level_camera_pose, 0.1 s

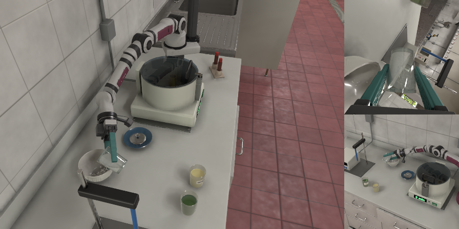R -187 679 527, 20 35 -91, 40 -88 -25, 56. Camera 1679, 1 66 75, 100 -1 0
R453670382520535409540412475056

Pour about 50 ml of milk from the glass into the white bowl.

R453670382520533408537410476046
